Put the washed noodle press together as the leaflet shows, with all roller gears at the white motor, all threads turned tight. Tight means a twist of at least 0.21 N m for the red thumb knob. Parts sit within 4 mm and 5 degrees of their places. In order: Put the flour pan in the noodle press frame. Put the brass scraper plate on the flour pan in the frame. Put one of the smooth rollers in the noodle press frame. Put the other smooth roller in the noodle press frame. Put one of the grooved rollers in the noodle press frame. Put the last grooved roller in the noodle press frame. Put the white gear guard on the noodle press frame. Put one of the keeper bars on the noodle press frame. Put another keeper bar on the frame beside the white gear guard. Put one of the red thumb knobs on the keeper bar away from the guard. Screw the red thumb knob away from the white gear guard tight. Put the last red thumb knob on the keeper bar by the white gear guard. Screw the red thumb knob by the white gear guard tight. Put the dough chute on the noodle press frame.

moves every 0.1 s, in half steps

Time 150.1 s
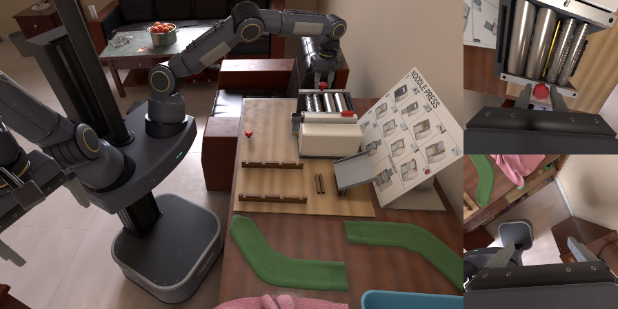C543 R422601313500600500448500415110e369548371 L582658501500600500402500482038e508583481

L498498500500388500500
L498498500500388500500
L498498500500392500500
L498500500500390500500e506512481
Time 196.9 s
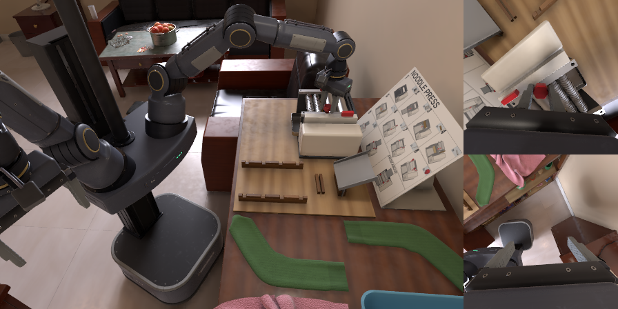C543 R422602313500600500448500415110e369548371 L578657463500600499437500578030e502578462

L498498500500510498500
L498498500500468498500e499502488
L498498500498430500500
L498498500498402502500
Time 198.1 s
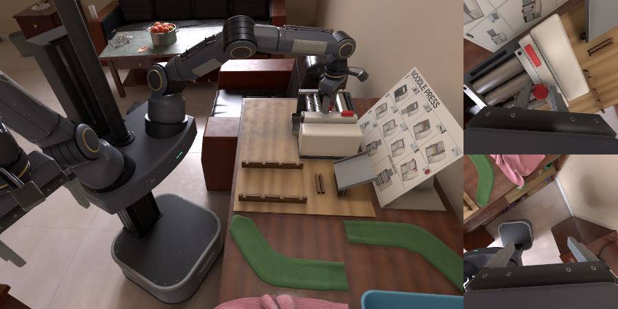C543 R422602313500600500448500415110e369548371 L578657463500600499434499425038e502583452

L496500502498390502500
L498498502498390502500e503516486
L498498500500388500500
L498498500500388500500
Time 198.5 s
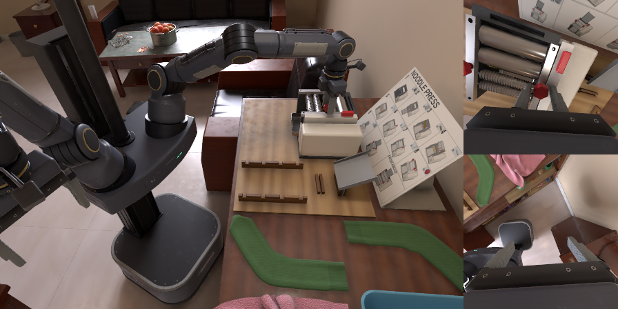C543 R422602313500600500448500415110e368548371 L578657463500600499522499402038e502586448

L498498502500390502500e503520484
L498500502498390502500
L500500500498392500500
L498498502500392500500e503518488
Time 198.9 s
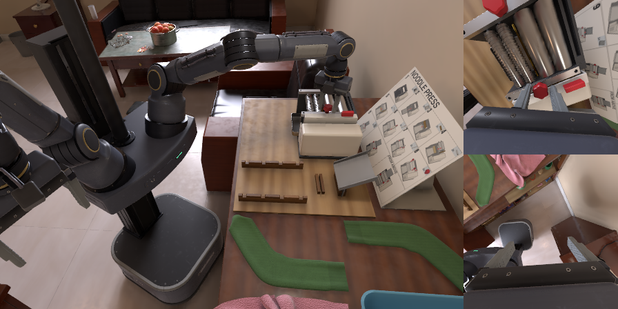C543 R422602313500600500448500415110e369548371 L578657463500600499587499451038e502589445

L498498500500392502500
L498500500500388502500
L498500502500390500500e503516488
L498500502500392500500
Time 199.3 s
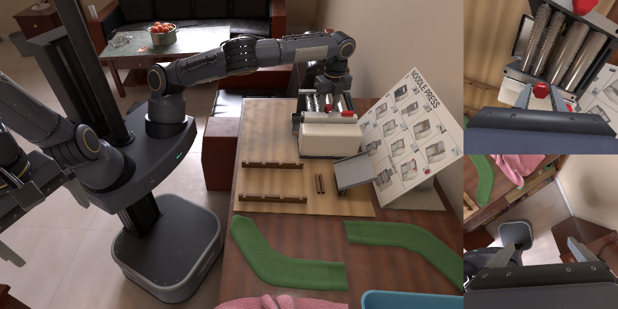C543 R422602313500600500448500415110e369548371 L578657463500600499595500531038e502593443

L498498500498392502500
L498498502498388502500e505518493
L500498502500390500500
L498500502500394500486
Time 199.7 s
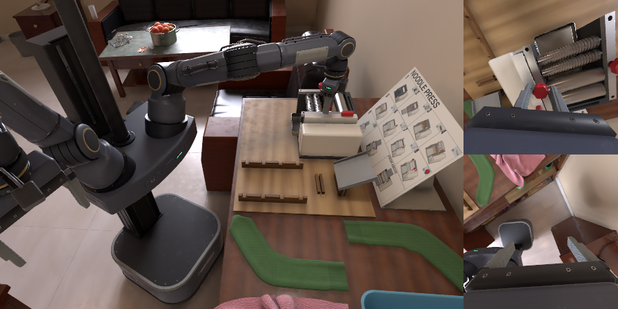C543 R422602313500600500448500415110e369548371 L578657463500600499541501591038e503596441

L498498502500418500500
L498498502500446502500
L498498500500472502500
L498500500500490500500e502510496
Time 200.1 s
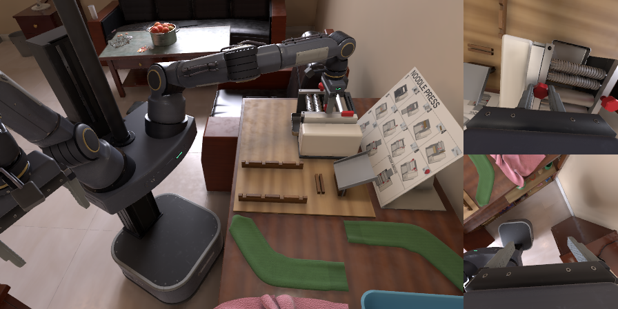C543 R422602313500600500448500415110e368548371 L578657463500600499497501600029e503597441

hold
L498500500500502500493
L498500500500502500504
hold
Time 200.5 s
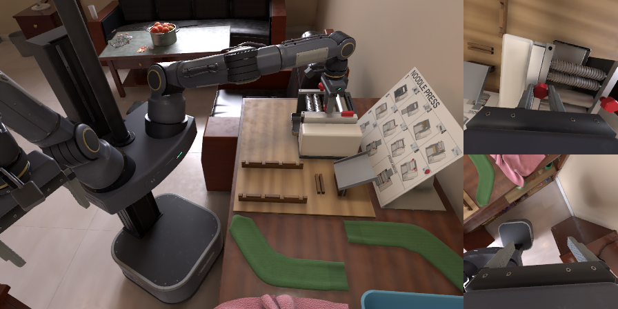C543 R422602313500600500448500415110e369548371 L578657463500600499497501600029e503598440

hold
L498500500500520500500
L498500500500542500500
L498500500500572498500
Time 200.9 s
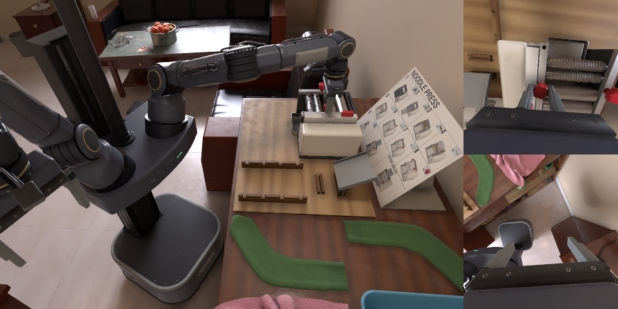C543 R422602313500600500448500415110e369548371 L578657463500600499518501598029e503597441

L498500500500598498500e503492506
L498500500500610498500
L498500500500610498500
L498500500500610500500e501490510
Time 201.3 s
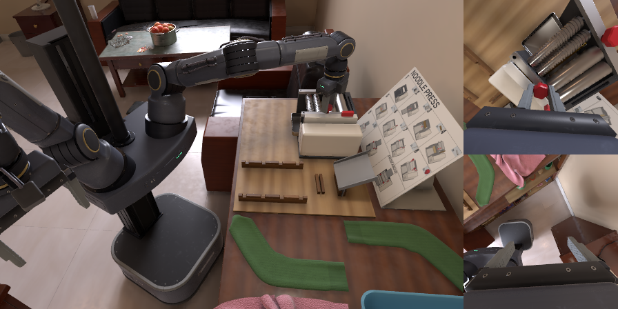C543 R422602313500600500448500415110e369548371 L578657463500600499578500563029e502594442

L498500500500612500500
L498500500500610498500e501490508
L498500500500612498500
L498500500500610498500
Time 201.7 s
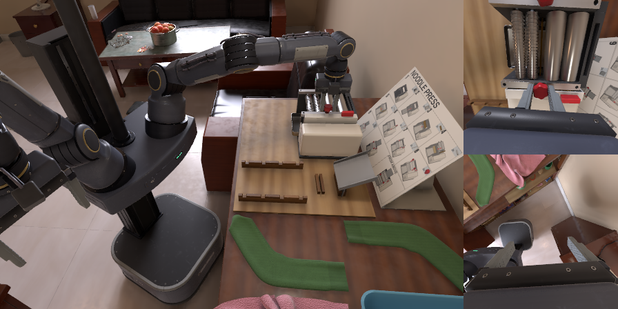C543 R422602313500600500448500415110e369548371 L578657463500600499596500474029e502591444

L498500500500612498500e501488510
L498500500498608498500
L498500500498610498500
L498500500500608498500e499488512
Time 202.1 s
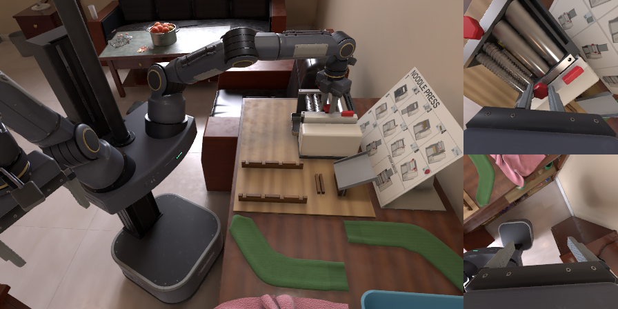C543 R422602313500600500448500415110e369548371 L578657463500600499555499417029e502588447

L498500500500612498500
L498500500500612498500
L498500500498610498500e501488514
L498500500498612498500
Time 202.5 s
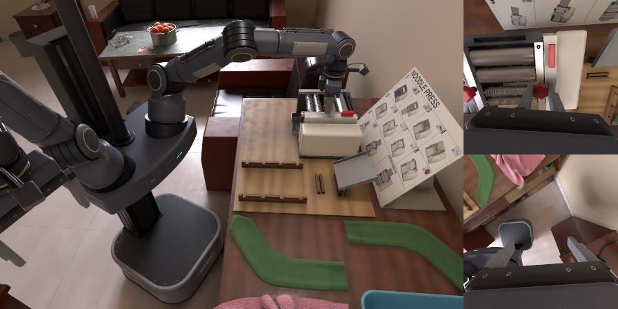C543 R422602313500600500448500415110e369548371 L578657463500600499464499407029e502585450

L498500500500612498500
L498500500500608498500
L498500500500608498500e502490518
L498500500500610498500
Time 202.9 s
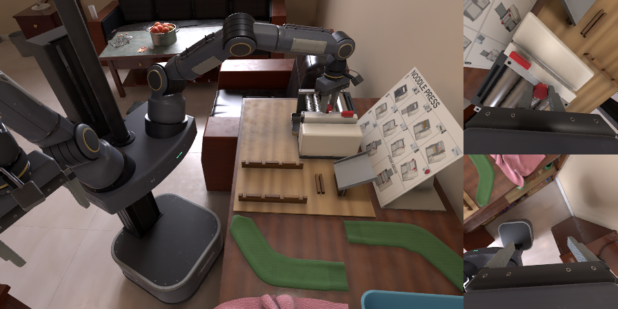C543 R422602313500600500448500415110e369548371 L578657463500600499408500462029e501582454

L498500500500612498500e504492518
L498500500500612498500
L498500500500608498500
L498500500500610498500e502492520
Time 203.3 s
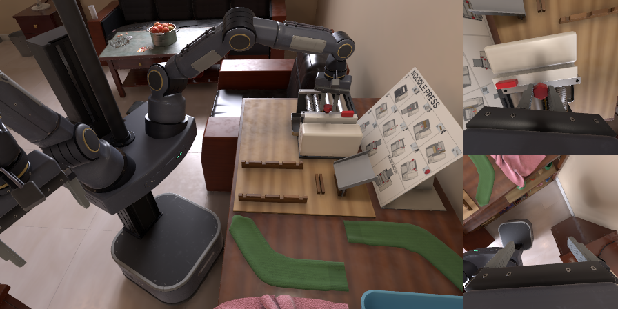C543 R422602313500600500448500415110e369548371 L578657463500600499406500534029e502580459

L498500500498604498510
L498500500498582498509
L498500500500554498500
L498500500500510498500
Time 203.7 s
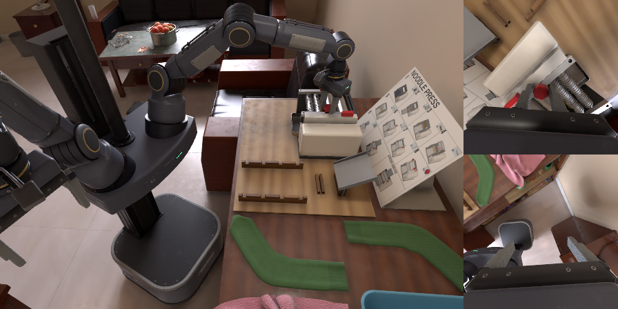C543 R422602313500600500448500415110e369548371 L577658463500600499444500583039e502578462

L500498502500468500500e501506490
L500496502498428500500
L498498500498402500500
L498500502500392500500e500512476
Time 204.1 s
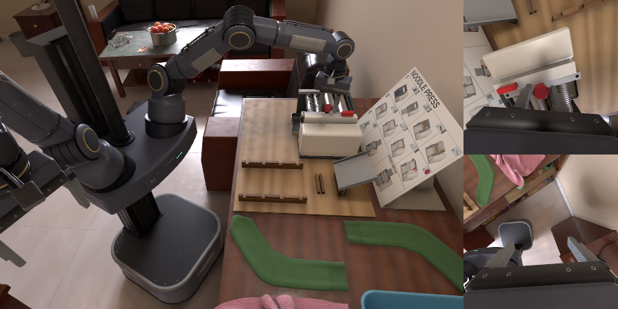C543 R422602313500600500448500415110e369548371 L578657463500600499412501548038e502579460

L498500502500392502500
L498498500500388502500
L498498500500388500500e502512478
L498498500500388500500
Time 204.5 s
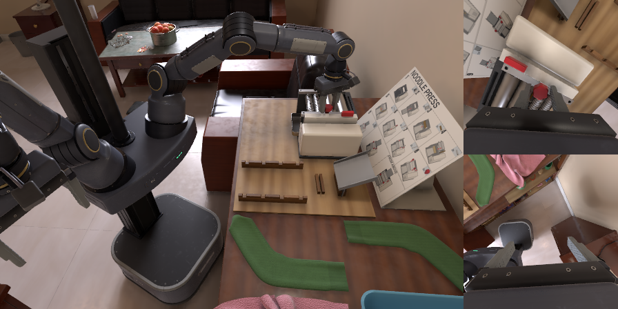C543 R422602313500600500448500415110e369548371 L578657463500600499409500457038e501581455

L498498502498390502500
L498500502498392502500e504518480
L500500502500390502500
L498498500500390502500
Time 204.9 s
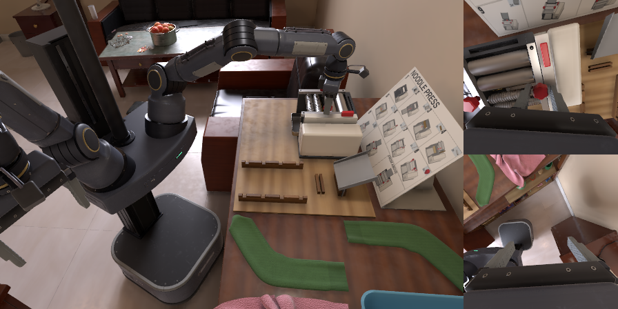C543 R422602313500600500448500415110e369548371 L578657463500600499461499408038e502585451

L498498502500392500500
L498498502500388500500e502518482
L498500500500388502500
L498500500500390502500
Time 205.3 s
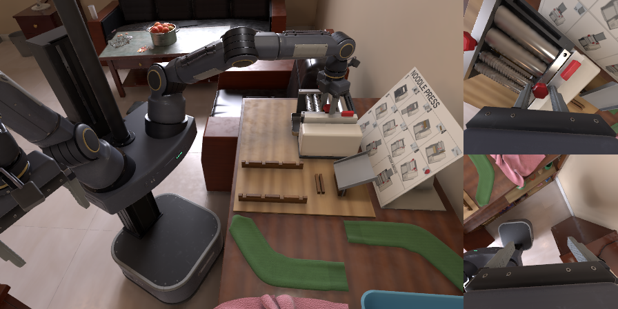C543 R422602313500600500448500415110e368548371 L578657463500600499551499414038e502588447

L498498502500390500500e503516486
L498498502498390500500
L498500500498390500500
L500500502500390502500e503522488
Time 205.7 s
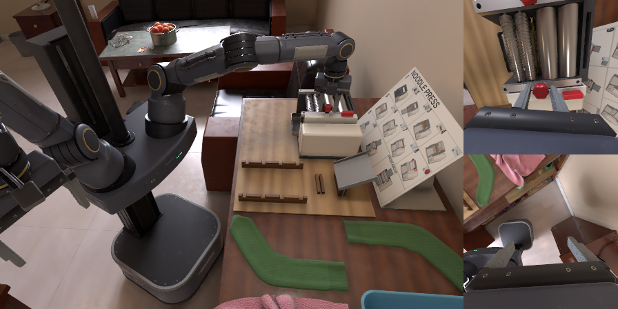C543 R422602313500600500448500415110e369548371 L578657463500600499598499480038e502590445

L498498502500390502500
L498500502500392502500
L498498502500388500500e505516492
L498498500500390500500
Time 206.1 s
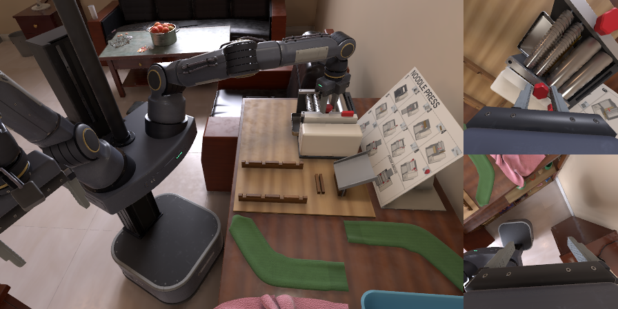C543 R422602313500600500448500415110e369548371 L578657463500600499587500550038e503594442

L498500500500390500500
L498498502498392500500e505516493
L498498502498394500485
L498500500500416502500
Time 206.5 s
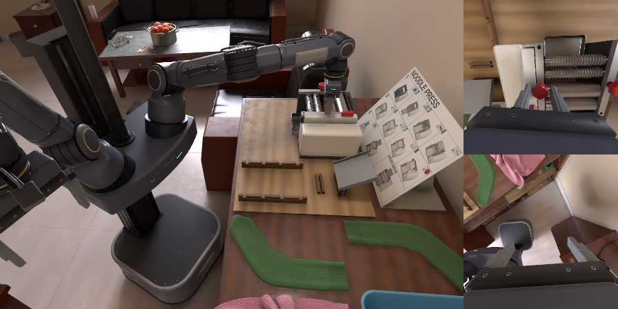C543 R422602313500600500448500415110e368548371 L578657463500600499516501599038e503597440

L500498500500444502500
L500498502500470500500
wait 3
L498500500500500500493
L498500500500500500504
hold
hold
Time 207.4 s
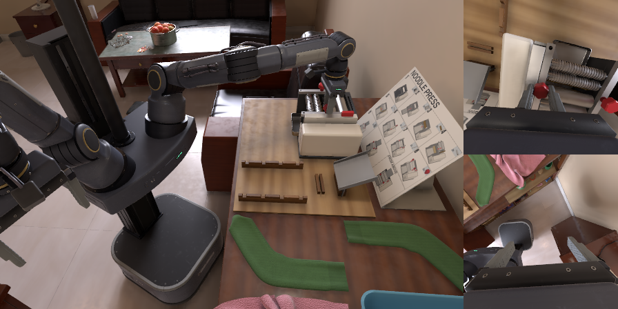C543 R422602313500600500448500415110e369548371 L578657463500600499496501600029e503597440

L498500500500520500500
L498500500500544500500e498500500
L498500500500572498500
L498500500500598498500e498492504
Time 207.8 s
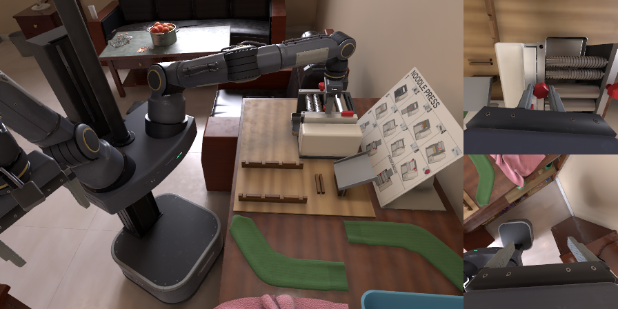C543 R422602313500600500448500415110e369548371 L578657463500600499527501596029e503596441

L498500500500610498500
L498500502500610498500
L498500502500608498500e499490506
L498500502500610498500
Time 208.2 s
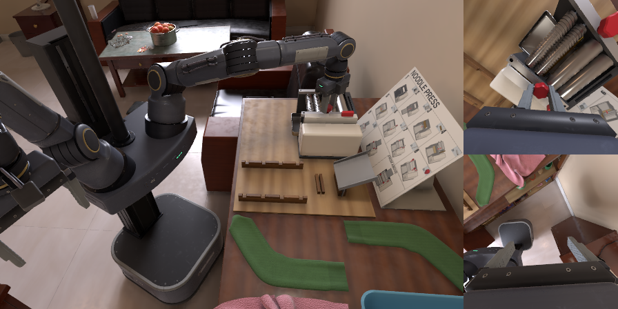C543 R422602313500600500448500415110e368548371 L578657463500600499584501554029e503594443

L498500502500610498500
L498500502500612498500e499488508
L498500502500610498500
L498500502500610498500
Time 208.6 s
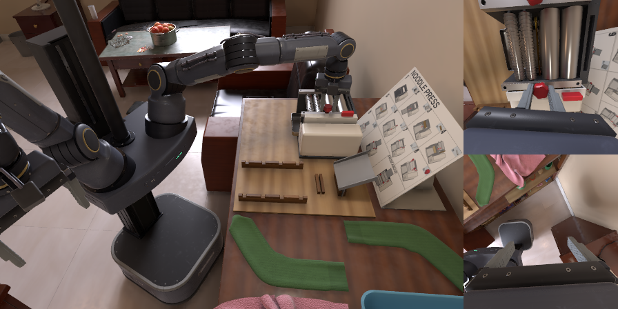C543 R422602313500600500448500415110e369548371 L578657463500600499594500465029e502591445

L500500502500610498500e499488512
L500500502500610498500
L500500502498612498500e499490512
L500500502498612498500
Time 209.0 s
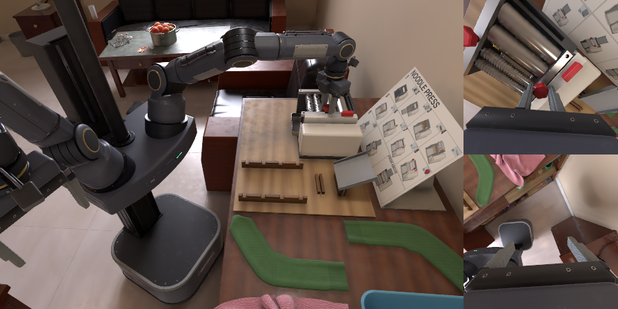C543 R421602313500600500448500415110e369548371 L577657463499600499537500407029e502588447

L500500500498612498500
L500500500498608498500e497486516
L500500500498612496500
L500500500498608498500e499490514
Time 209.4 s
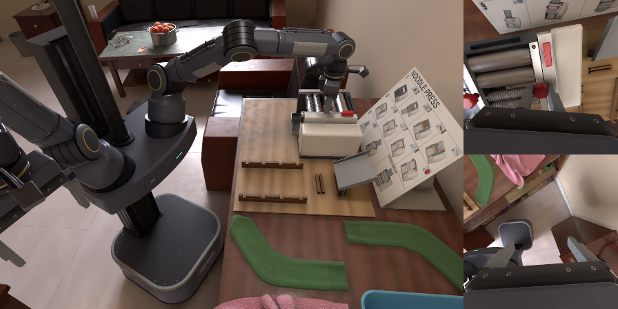C543 R422602313500600500448500415110e369548371 L577658463500600499456499410029e502584451

L500500500500610498500
L500500500500610498500
L500500500500610498500e502490518
L500500500500608498500
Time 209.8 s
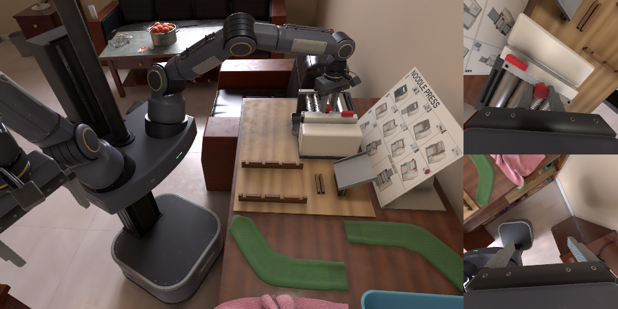C543 R422602313500600500448500415110e369548371 L578658463500600499404499473029e502582455

L500500500498608498500
L498500500498610498500e500490518
L498500500498610498500
L498500498500606498510
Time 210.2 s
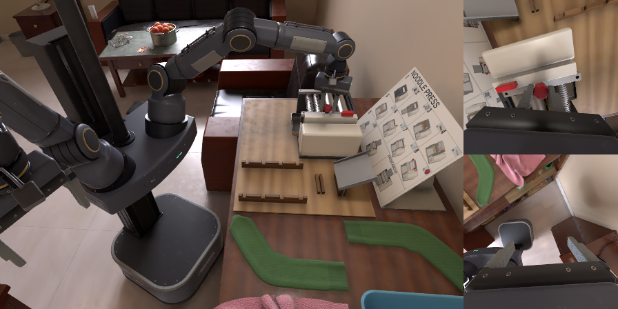C543 R422602313500600500448500415110e369548371 L578658463499600499415500553029e502580459

L498500498498584498509
L498500500498554498500
L498498500498510498500e500500496
L498496502500466500500
